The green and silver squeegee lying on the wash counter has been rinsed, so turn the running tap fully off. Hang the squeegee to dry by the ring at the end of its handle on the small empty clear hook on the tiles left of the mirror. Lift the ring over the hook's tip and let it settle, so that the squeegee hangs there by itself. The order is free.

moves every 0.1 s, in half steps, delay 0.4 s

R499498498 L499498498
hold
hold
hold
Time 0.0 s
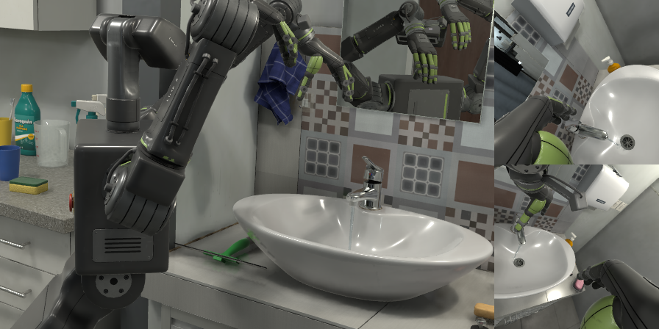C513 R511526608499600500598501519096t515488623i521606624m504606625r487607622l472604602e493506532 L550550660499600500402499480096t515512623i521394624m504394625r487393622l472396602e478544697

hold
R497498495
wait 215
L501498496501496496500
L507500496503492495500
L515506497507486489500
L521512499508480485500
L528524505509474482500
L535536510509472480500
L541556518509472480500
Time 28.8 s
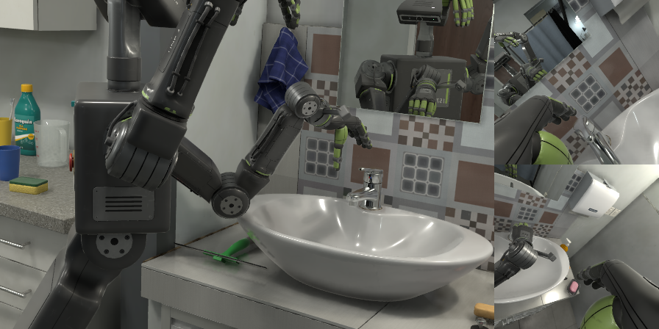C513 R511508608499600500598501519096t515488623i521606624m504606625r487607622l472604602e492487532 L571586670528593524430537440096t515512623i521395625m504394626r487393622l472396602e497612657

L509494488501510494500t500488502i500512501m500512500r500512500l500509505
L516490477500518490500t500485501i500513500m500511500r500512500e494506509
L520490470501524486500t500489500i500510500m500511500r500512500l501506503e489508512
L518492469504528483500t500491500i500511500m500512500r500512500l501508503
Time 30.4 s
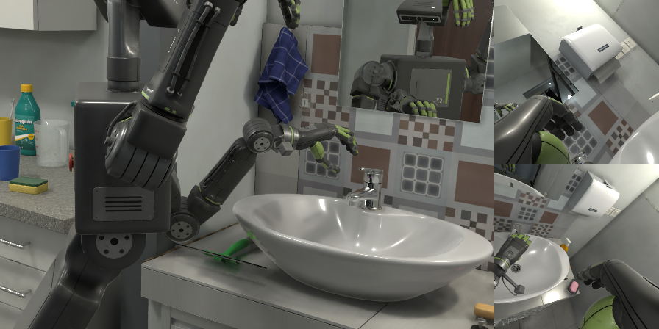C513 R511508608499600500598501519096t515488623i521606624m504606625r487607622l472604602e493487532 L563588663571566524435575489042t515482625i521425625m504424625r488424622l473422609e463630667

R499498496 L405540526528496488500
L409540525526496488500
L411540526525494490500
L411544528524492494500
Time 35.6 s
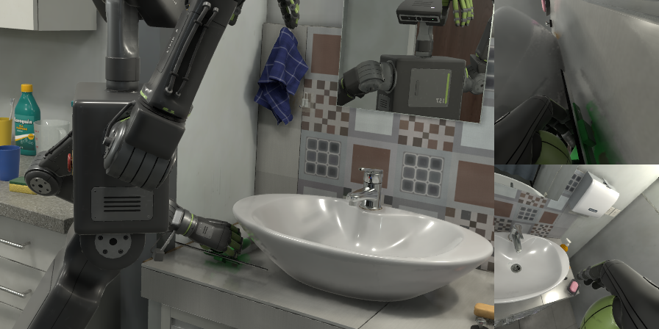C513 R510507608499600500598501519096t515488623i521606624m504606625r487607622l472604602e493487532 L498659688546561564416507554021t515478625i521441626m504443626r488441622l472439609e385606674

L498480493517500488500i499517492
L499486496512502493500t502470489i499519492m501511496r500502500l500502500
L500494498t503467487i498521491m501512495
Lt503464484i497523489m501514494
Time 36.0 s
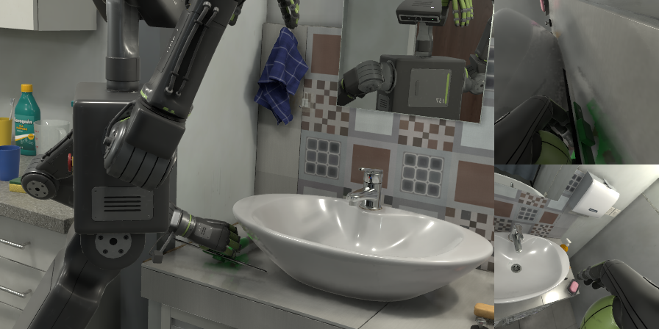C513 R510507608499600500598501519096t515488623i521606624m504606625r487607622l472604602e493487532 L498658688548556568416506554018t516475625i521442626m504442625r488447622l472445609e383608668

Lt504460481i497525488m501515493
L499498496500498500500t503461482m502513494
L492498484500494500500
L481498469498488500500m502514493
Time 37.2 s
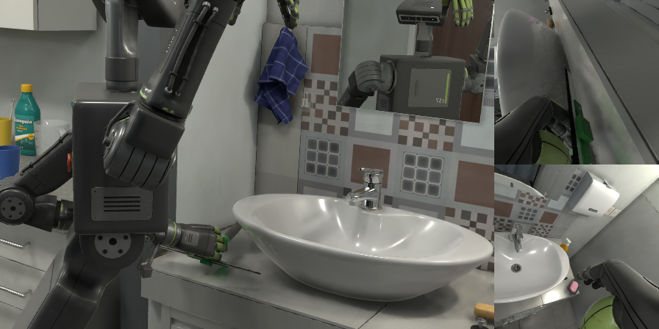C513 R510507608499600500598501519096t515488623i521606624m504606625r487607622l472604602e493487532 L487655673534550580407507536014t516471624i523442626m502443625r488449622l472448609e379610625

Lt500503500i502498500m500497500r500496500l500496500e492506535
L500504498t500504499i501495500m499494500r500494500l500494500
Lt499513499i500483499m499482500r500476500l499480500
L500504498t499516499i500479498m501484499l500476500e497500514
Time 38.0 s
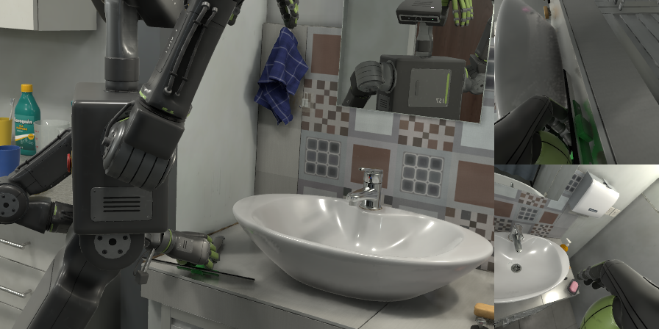C513 R510507608499600500598501519096t515488623i521606624m504606625r487607622l472604602e493487532 L482659666523560576403507524026t516478624i522437625m501436626r487441622l472440609e378608620

L510490533484502508500t501476498i500514501m501506499e498510609
L516486545476502513500t503461492i500523499m501510497e507506650
L516486551474502514500t504460488i500524497m500510498e519494659
L518486552472502514500t499513502i500496501m500495501
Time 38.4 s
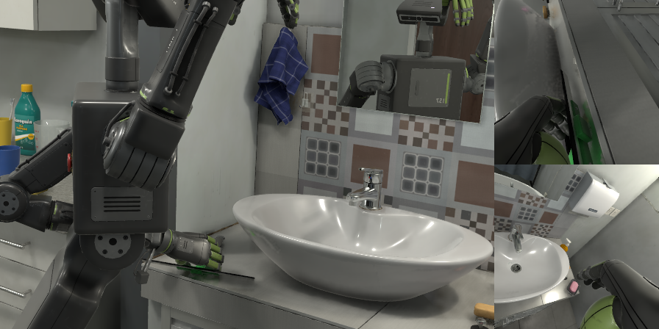C513 R510507608499600500598501519096t515488623i521606624m504606625r487607622l472604602e493487532 L482660666522562575403506524059t515492624i521414623m503423625r487423622l472421609e377608625

L517484549472502514500t498525505i500491502m500491502
L516484545474502514500t497528504i500491501m500491502
L513488532479500511500t499511501i500496500m500497500
L510492519486500507500t500500499i500500499
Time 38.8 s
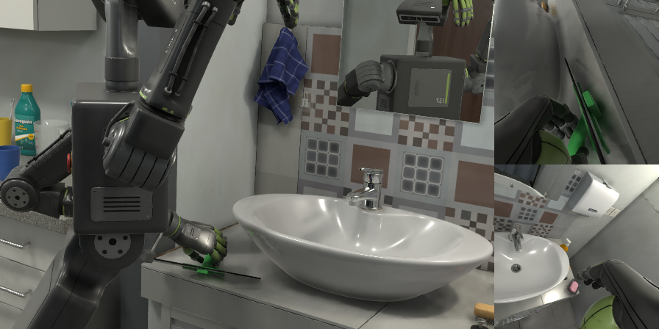C513 R510507608499600500598501519096t515488623i521606624m504606625r487607622l472604602e493487532 L484658675518575564403502525018t517463620i521430624m504430623r488422622l472420609e379609654

L504494507t501496500i500501500m500501500
hold
Lt500498500
hold
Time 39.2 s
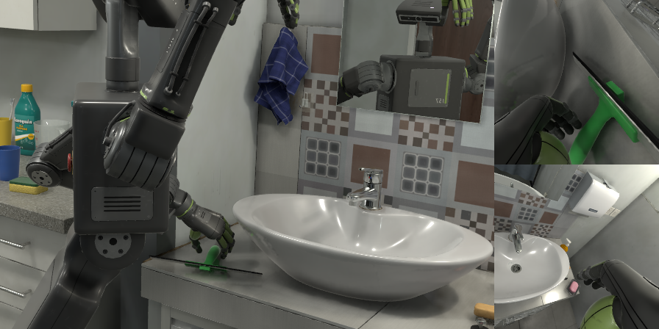C513 R510507608499600500598501519096t515488623i521606624m504606625r487607622l472604602e493487532 L487656684511587548403497526052t514488625i521421625m504421626r488422622l472420609e386601680

hold
hold
L501502502500498500500
L502506509502496499500t500495500i500505500m500505500r500505500l500506500
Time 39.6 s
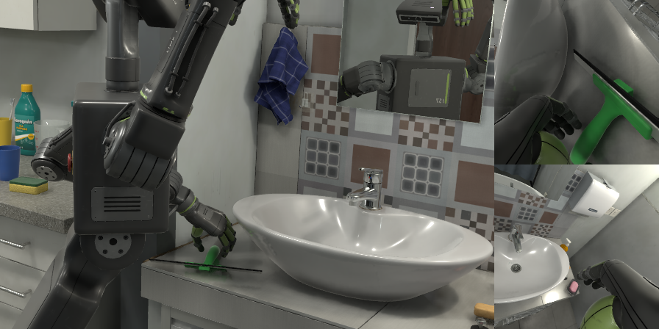C513 R510507608499600500598501519096t515488623i521606624m504606625r487607622l472604602e493487532 L487656686510588546404497526047t515484624i521422625m504422625r488422622l472420609e387599683

L504510515505494497500
L505512520507492498500i500505500m500505500r500506500
L504512517505492497500t500496500i500505500m500505500r500506500l501505500
L503508511503494497500i500505500m500505500r500506500l501506500
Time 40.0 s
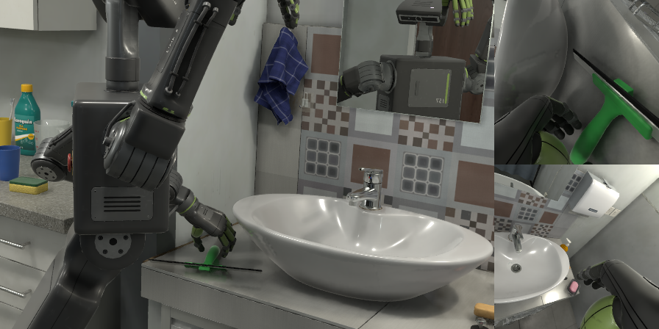C513 R510507608499600500598501519096t515488623i521606624m504606625r487607622l472604602e493487532 L487656686509588546403497526046t515484624i521422625m504422625r488422622l472420609e387599683

Lt500497500i500505500m500505500r500506500
Lt500496500i500505500m500505500r500506500l500505500
L500502500t500496500i500505500m500505500r500506500l500505500
Lt500496500i500506500m500505500r500506500l500505500
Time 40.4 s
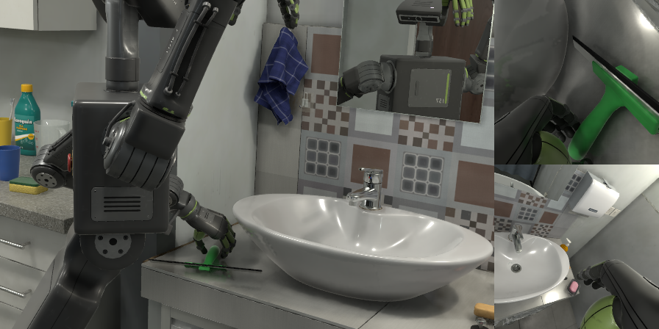C513 R510507608499600500598501519096t515488623i521606624m504606625r487607622l472604602e493487532 L488659690509586550402498520035t515479624i521428625m504428625r488429622l472427609e387603679

Lt500501500i500506500m500506500r500506500l500505500
Lt500501500i500507500m500500499r500506500l500505500
Li500507499m500500499r500506500l500505500
Li501508499r500506500l500505500
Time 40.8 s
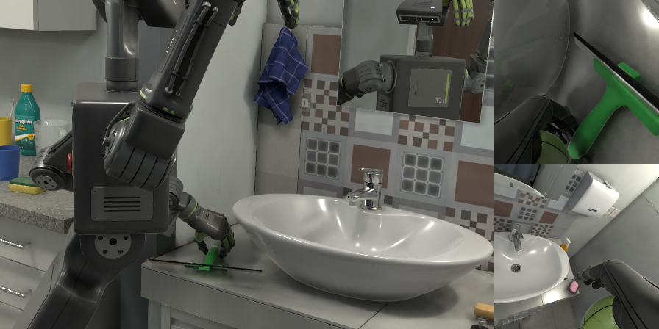C513 R510507608499600500598501519096t515488623i521606624m504606625r487607622l472604602e493487532 L489659691509586550402499519026t515475624i521433626m504434626r488436622l473434609e387604678

L496492499501500502500t500497500i501503499m500501500r500501499l500502500
L493480494t501481496i500510497m500505499r500498499
L493472486t503466488i499515494m500508497r500497500
L491472479i499516494r500502499
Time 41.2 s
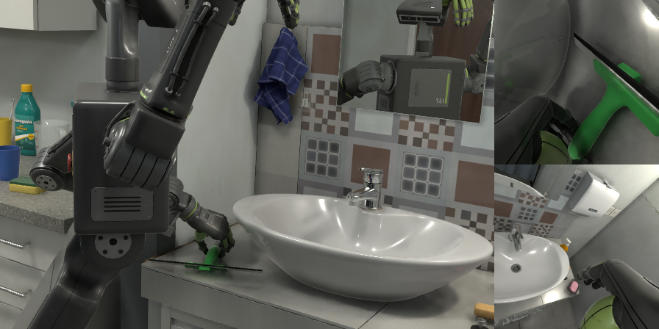C513 R510507608499600500598501519096t515488623i521606624m504606625r487607622l472604602e493487532 L489659691509586550402500519024t515476625i520438626m504436625r488444622l473440609e387604678

L493482486t503469488i499518493m501508496r501505498
L498492493t503468486i498521491m501511495r501507497
Lt501470486i498517492m501513494r502509496
Lt501476487i499512494m500505498r501505498
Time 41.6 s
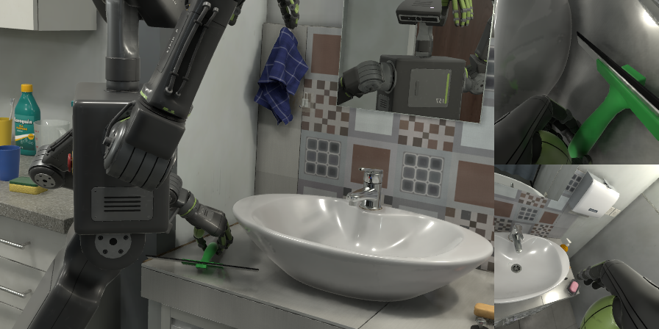C513 R510507608499600500598501519096t515488623i521606624m504606625r487607622l472604602e493487532 L487656690509586551402498519020t515473624i521440626m504437625r487443622l472442609e386602678

Lt503476488i499518492m500504500r500502500l500503500
L500500498503502497500t503477488i498517493r500500501l500504500
L501504496506504493500i496518492m500505500l501502499
L501508496511506490500t505479489i498521491m500506499r500502499l501502499
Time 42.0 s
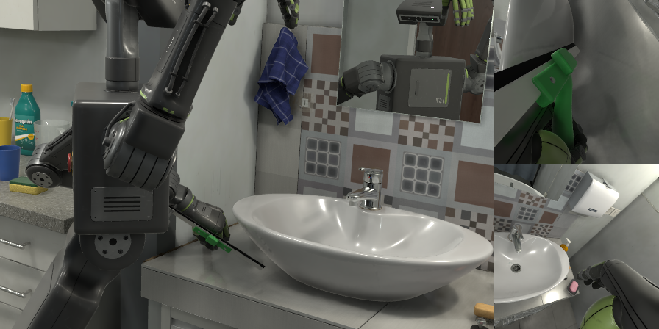C513 R510507608499600500598501519096t515488623i521606624m504606625r487607622l472604602e493487532 L486654688509586551402498519000t517457619i521449623m505446621r488446620l472442609e385602678

L503510497516508485500i500522490l500502500
L501514494518510484500t506477488i499522490m501506498l499500500
L501514494518512484500t506476486i498523489m501507497l500501500
L501514496518512484500m501508497l501501500
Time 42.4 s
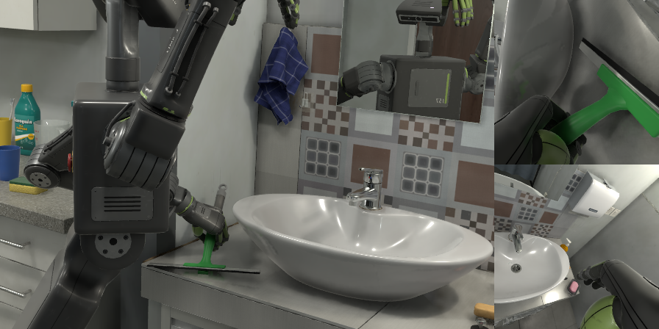C513 R510507608499600500598501519096t515488623i521606624m504606625r487607622l472604602e493487532 L486655688511584552402500521000t514451618i519447624m504448622r488449620l472445609e384602676

L501514496516510483500t504481490i498518492m500506498
L501510496513508487500t501493497i499506498m500502499l499500500
L501506496508506492500t500501500i500499500m500498500r500499500l499498500
Lt500503500i500496500m500496500r500496500l500499499
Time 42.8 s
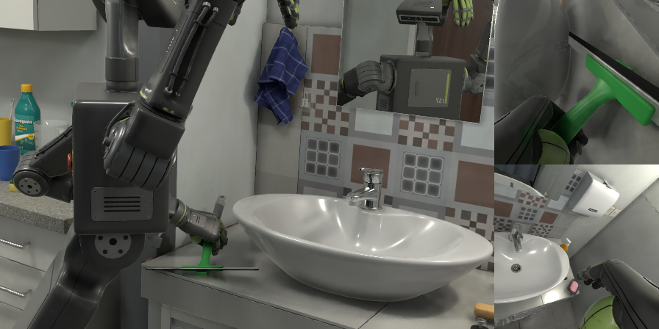C513 R510507608499600500598501519096t515488623i521606624m504606625r487607622l472604602e493487532 L487657688525575561404508528000t514451619i521449625m504449623r488450619l472446609e380605665

L502498500500500498500t500504500i500495499m500494500r500494500l500494500
L502498500t500522503i501482499m500485501r500486501l499485501
Lt501535504i501479500m500481501r500481502l499478501
Lt501536502i500482500m500484501r500484502l499484501
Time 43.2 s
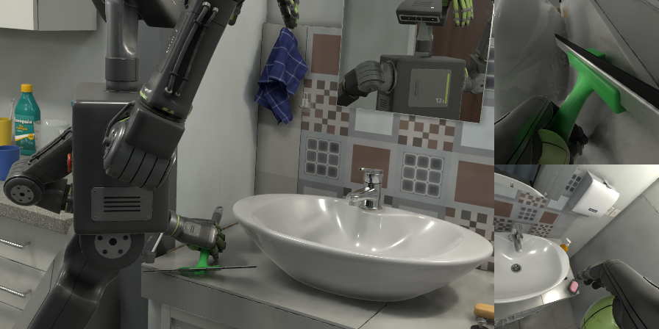C513 R510507608499600500598501519096t515488623i521606624m504606625r487607622l472604602e493487532 L488659687536566566408514535000t514453620i521447626m504449623r488450619l472446609e378607656

L500496498t501524501i499491500m500488501r500487501l501488499
Lt500504501r499492501
L500498498t501496501
Lt501493501
